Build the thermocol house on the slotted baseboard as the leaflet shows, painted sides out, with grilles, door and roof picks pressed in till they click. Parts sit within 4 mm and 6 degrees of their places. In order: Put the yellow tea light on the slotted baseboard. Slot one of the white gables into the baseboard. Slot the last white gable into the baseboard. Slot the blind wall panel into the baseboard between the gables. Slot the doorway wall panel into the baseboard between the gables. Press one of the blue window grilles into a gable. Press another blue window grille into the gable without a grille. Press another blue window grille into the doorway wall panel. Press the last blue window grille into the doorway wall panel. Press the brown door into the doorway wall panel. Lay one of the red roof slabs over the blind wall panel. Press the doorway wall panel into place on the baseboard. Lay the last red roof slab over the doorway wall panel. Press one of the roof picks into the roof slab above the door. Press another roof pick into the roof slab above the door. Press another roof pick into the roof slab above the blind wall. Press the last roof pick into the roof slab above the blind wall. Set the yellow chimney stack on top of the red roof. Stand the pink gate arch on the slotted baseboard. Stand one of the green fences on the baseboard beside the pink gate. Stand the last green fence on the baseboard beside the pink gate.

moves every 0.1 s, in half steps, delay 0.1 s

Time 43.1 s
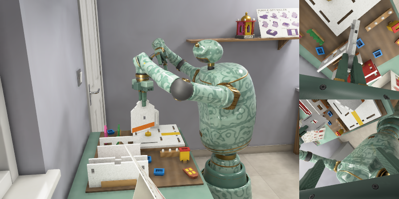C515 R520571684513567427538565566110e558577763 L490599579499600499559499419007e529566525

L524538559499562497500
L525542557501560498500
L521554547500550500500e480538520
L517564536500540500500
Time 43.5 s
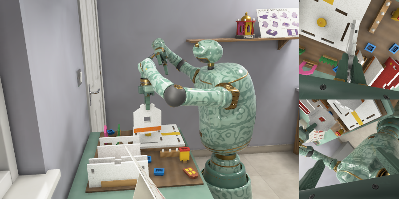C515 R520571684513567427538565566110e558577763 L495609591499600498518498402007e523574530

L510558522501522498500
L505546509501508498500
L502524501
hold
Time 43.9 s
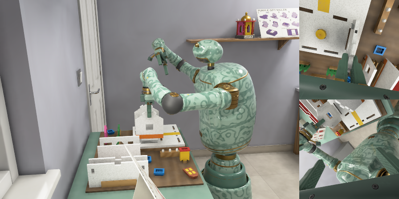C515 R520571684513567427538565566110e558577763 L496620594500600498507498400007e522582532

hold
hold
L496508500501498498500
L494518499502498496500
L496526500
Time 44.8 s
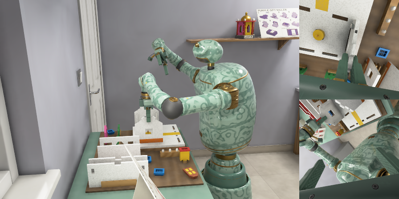C515 R520571684513567427538565566110e558577763 L495625594501600499508499400007e521587532

hold
L503498499502500501515
hold
hold
L500500500
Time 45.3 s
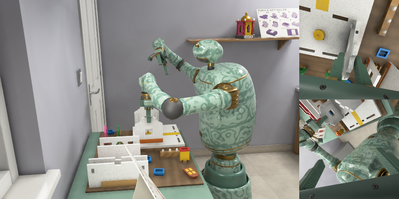C515 R520571684513567427538565566110e558577763 L495625594501600500508500400022e522587531

L500488500
L502466501
L502446501498500499500
L500434500
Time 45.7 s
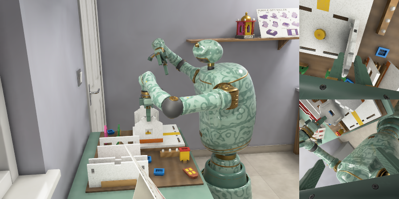C515 R520571684513567427538565566110e558577763 L495620594501600500508500400022e521581532

L488436483500500500506
L469446453
L455458429
L448470420e519484473
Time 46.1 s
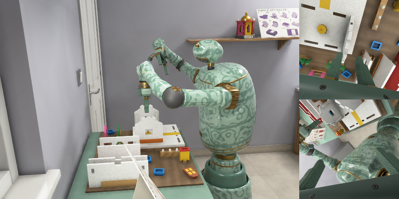C515 R520571685513567427538565566110e558577763 L491609590501600500508500400028e523574530

L450484425e514494478
L458494437500500500500e513494482
L460502443e511498485
L458508437
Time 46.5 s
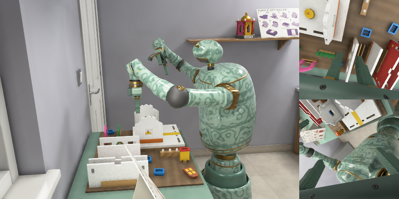C515 R520571684513567427538565566110e558577763 L481605574502600501508501400028e527572525

L455518429500500500500
L451530423502500501500
L448540422
L449546424500500500500
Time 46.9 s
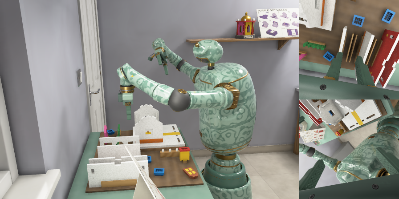C515 R520571684513567427538565566110e558577763 L469610556502600502508502400028e527579523

L455556434500500500500
L465568447
L476568465
L491554487
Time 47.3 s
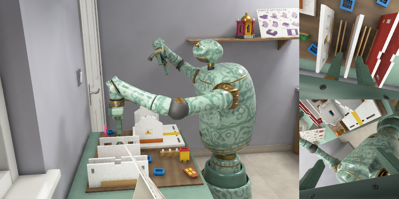C515 R520571684513567427538565566110e558577763 L461621543502600503508502400028e526586524

L498532499
L502512501
hold
hold
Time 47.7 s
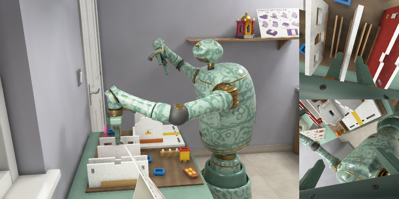C515 R520571684513567427538565566110e558577763 L460629541502600502508502400028e526592524

L500500500
L502508501502500501500
L506520501503500503500
L508530501
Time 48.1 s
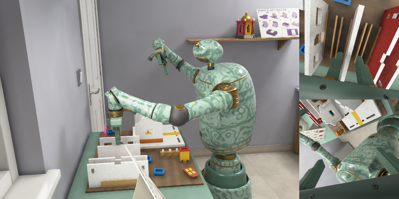C515 R520571684513567427538565566110e558577763 L460631542501600503508503400028e526592524

L506534501501500503500
L502532501
L500530500
L502520501500500500497
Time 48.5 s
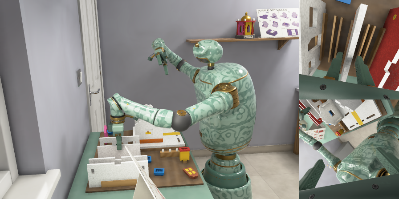C515 R520571684513567427538565566110e558577763 L461639542499600503508503400028e529598522

L502508501
L502500501500500500497
hold
L500500500500500500497
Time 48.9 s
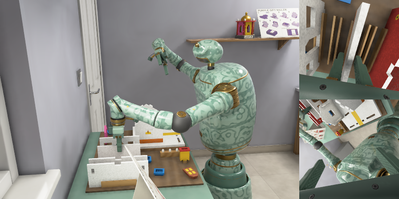C515 R520571684513567427538565566110e558577763 L461640542499600503508503400023e529599522

hold
L503498499500500500497
L503498499
L500498500500500500497
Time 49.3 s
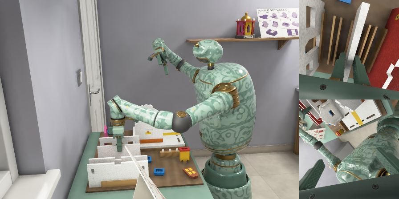C515 R520571684513567427538565566110e558577763 L461640542499600503508503400017e529599522

hold
L500500500500500500497
hold
L503498499500500500497
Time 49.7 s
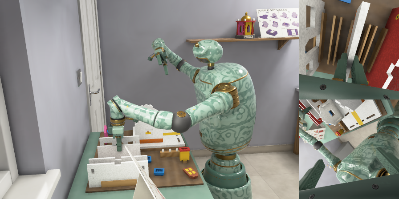C515 R520571684513567427538565566110e558577763 L461640542500600503508503400011e529599522

hold
hold
hold
L500486500500500500497
L500464500
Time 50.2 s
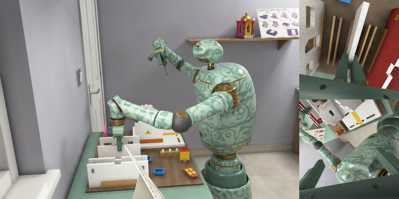C515 R520571684513567427538565566110e558577763 L461640542500600503508503400007e529598522

L500438500
L502418501
L504408511500494500500
L508408530500482500500
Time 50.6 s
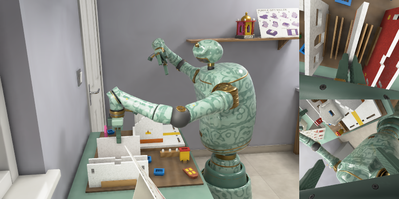C515 R520571684513567427538565566110e558577763 L461625542499600503509503400006e527588522

L511412549500470500500
L514418561500464500500
L516422571500460500500
L519428574501456498500
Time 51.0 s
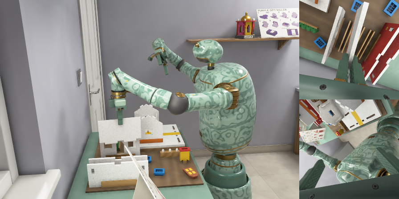C515 R520571684513567427538565566110e558577763 L463606553499600503531503405006e525574527

L518434581501452498500
L519440585501450498500
L520450588501448498500
L520460592502444501500
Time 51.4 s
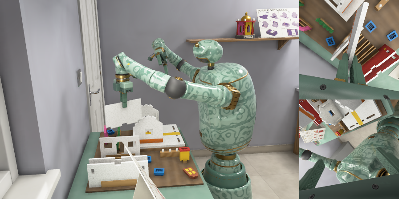C515 R520571684513567427538565566110e558577763 L467592572499600503564503423006e524559537

L521472590502446501500
L520484577500454500500
L516496571501458498500
L514506570503460499500
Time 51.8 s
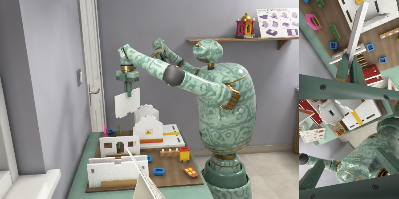C515 R520571684513567427538565566110e558577763 L470587589499600502586502449006e524553545

L517516578502456501500
L521526589502448501500
L521540589503448499500
L517554578503454499500
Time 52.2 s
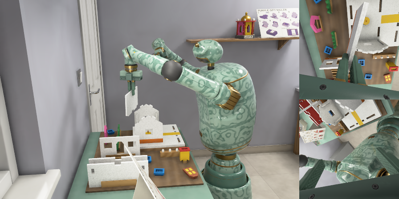C515 R520571684513567427538565566110e558577763 L474592609499600503599501488006e523549558

L513554554502468501500
L508546526502486501500
L503532508502496501500
L500514500
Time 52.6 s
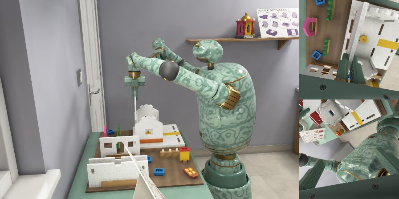C515 R520571684513567427538565566110e558577763 L476603619499600503600501507006e521552561

hold
hold
L497506503497500497500
L493516506496500494500
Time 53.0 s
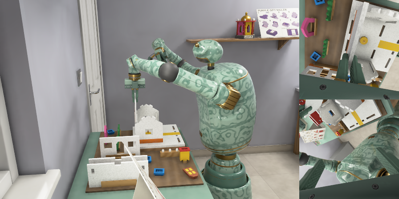C515 R520571684513567427538565566110e558577763 L476604619499600503600500508006e520553562

L496524505497500497500
L500528500e495510502
L501532498e497508497
L500536500
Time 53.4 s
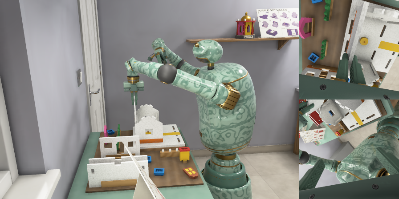C515 R520571684513567427538565566110e558577763 L475610620502600501600498508006e519556564

L502546501
L502554501
L503558499
L501556498
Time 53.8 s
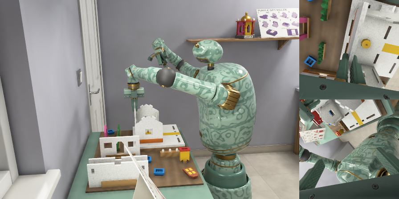C515 R520571684513567427538565566110e558577763 L475621620502600501600498508006e517562562

L500546500
L502532501
L502516501
hold
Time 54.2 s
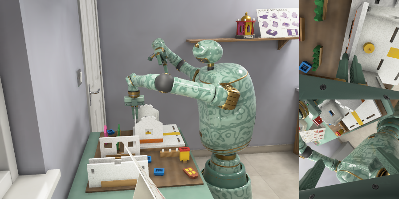C515 R520571684513567427538565566110e558577763 L475630620502600501600498508006e515566562

hold
L502502501
L502504501
L501510498
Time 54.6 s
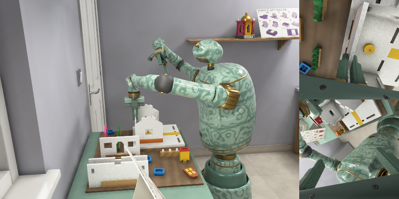C515 R520571684513567427538565566110e558577763 L475631620502600501600498508006e515566562

L501516498
L502518501
L502516501
hold
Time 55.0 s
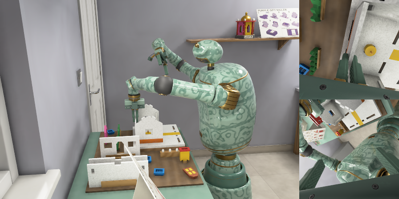C515 R520571684513567427538565566110e558577763 L475635620502600501600498508006e515569562

hold
hold
L500500500502500501516
hold
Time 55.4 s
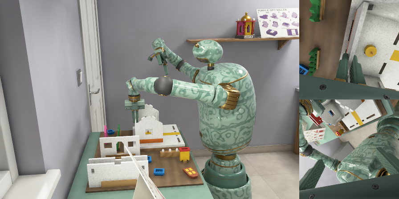C515 R520571684513567427538565566110e558577763 L475635620502600501600498508007e515569562

L503498499500500500500
hold
L500486500
L500466500
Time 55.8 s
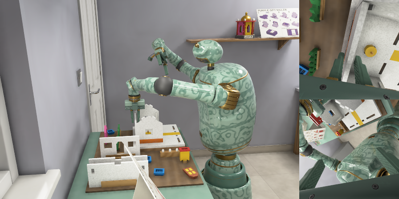C515 R520571684513567427538565566110e558577763 L475634620502600501600498508022e515568562

L500448496500504500506
L499436488499508502500
L495438472499522506500
L492450450498542510500e513476456
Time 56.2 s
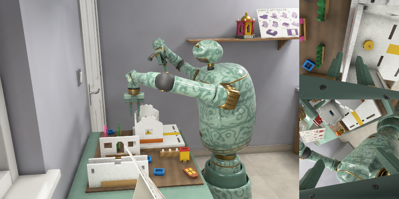C515 R520571684513567427538565566110e558577763 L475623618500600501600500503028e516564561

L489464438497552512500
L490474439495548511500
L493480447496542509500
L494484455496538509500
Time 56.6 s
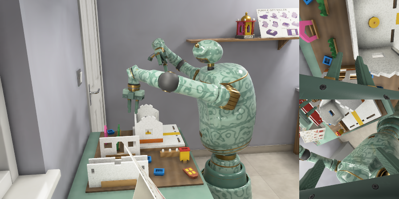C515 R520571684513567427538565566110e558577763 L473616605491600501594508467028e519561549

L494490455494538508500
L494492451492540507500
L494494449491540509500
L495498454493536510500
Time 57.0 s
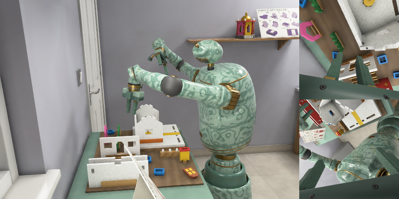C515 R520571684513567427538565566110e558577763 L471613593483599500576513437028e522565537

L494500455492536507500
L492502450490540508500
L490508449490540508500
L490508454491536509500
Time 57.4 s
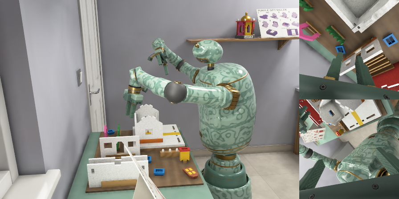C515 R520571684513567427538565566110e558577763 L469615583477597499554512416028e526570528

L488512453490538508500
L483520444487546509500
L479532440484548510500
L474546445484542510500
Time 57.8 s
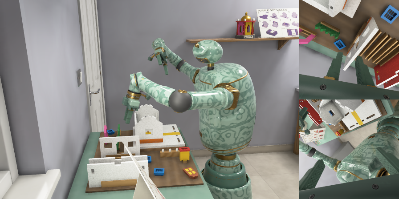C515 R520571684513567427538565566110e558577763 L466620571469595499522507403028e530579519

L476550461490530508500
L481544483496514505500
L489530495
hold
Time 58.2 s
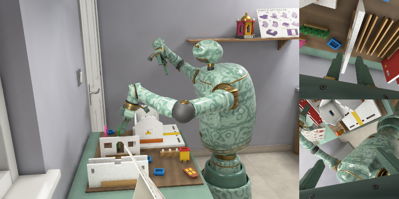C515 R520571684513567427538565566110e558577763 L462629565465594499508502400028e531586517

L500500500
hold
hold
L496512498
L494524499499502497500
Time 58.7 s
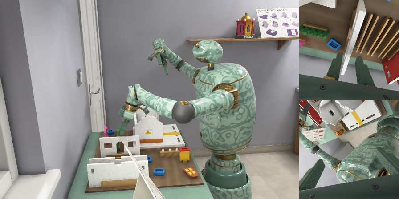C515 R520571684513567427538565566110e558577763 L461629565465594499509502400028e531587517

L491530500
L489532500
L492528499
L494522499500500500497
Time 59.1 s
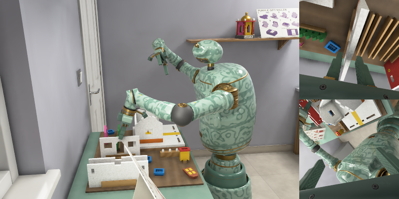C515 R520571684513567427538565566110e558577763 L459636565467594499508502400028e530590518

L496510500
L500502500502500501497
hold
L503500499500500500497
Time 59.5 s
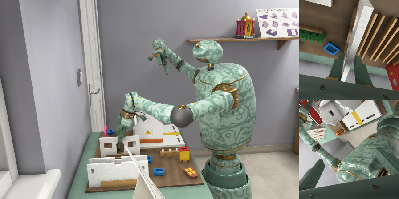C515 R520571684513567427538565566110e558577763 L458639565466594499508502400023e530592519

L500500500
L500498500500500500497
hold
L502498501500500500497
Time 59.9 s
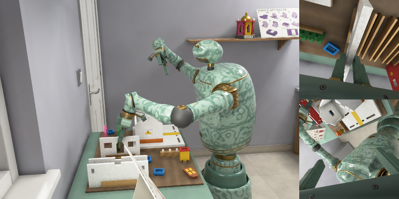C515 R520571684513567427538565566110e558577763 L458639565467594500508502400017e530592519

hold
L500500500500500500497
hold
L503498499500500500497
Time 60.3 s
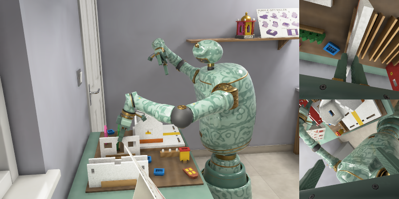C515 R520571684513567427538565566110e558577763 L458639565467594500508502400011e530592519

L502498501
L500496500
L500476500
L501448498500500500497
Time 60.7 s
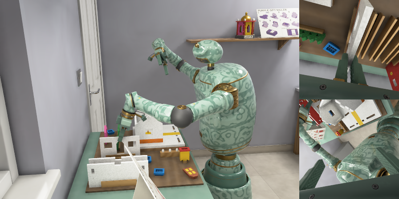C515 R520571684513567427538565566110e558577763 L458638565467594499508502400007e530591519

L503424499
L505410504500502500500e498446505
L517406516499514497500
L532408532495526496500
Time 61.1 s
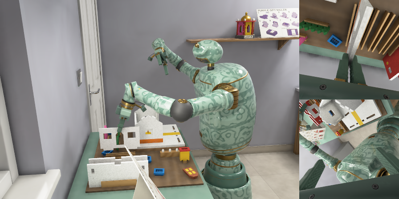C515 R520571684513567427538565566110e558577763 L459621565467594500506502400006e530580519

L545414547496536494507
L551418553497542492500
L555426558497548492500
L562430563499552493500
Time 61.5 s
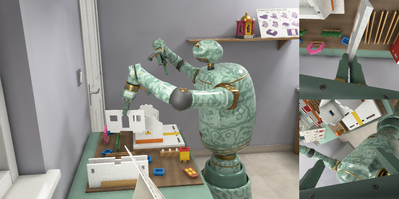C515 R520571684513567427538565566110e558577763 L468602576472596507477501403006e529570523

L565436569499554493500
L566446572500556496500
L564462568502554496500
L558476561503550497500
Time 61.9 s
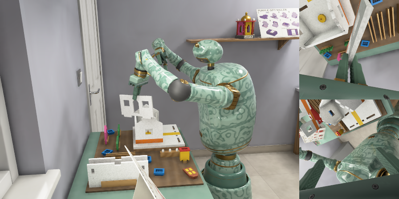C515 R520571684513567427538565566110e558577763 L480590589479596516444501417006e528565526

L552488554503546497500
L550496551503542499500
L547502547504538500500
L547508547506538501500
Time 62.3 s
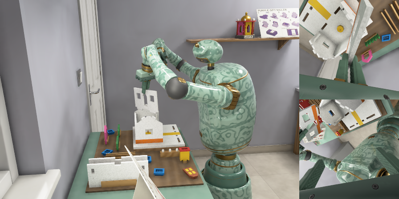C515 R520571684513567427538565566110e558577763 L493587603487596525416503445006e525565531

L551518552507542503500
L555528558507546503500
L555542558507546503500
L552552554509542504500
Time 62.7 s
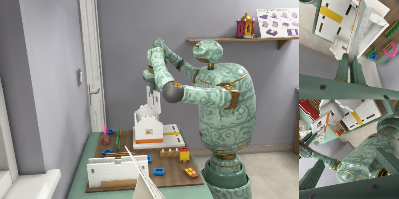C515 R520571684513567427538565566110e558577763 L504592615494595532403502476006e520574536

L535550535507528503500
L514542513502512501500
L505524502
hold
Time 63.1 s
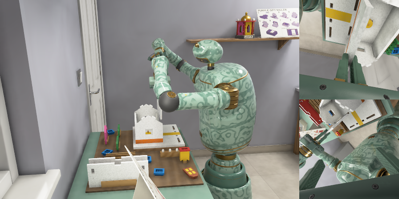C515 R520571684513567427538565566110e558577763 L510602621499593536400501493006e518583538

hold
hold
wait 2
L499498497
hold
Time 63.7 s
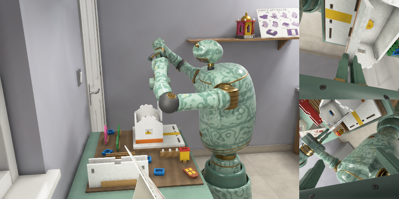C515 R520571684513567427538565566110e558577763 L510602621498593536400501493006e518583538

hold
L500500500
hold
L502502501
L506510501
L510518502499498502500
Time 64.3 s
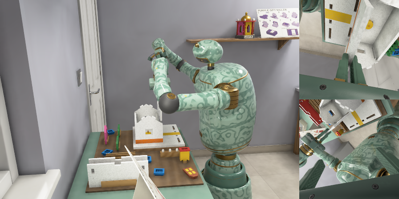C515 R520571684513567427538565566110e558577763 L510603621498593536400501492006e518583538

L506524501
L502528501499500502500
L500534500502500501507
L500538500502500501500
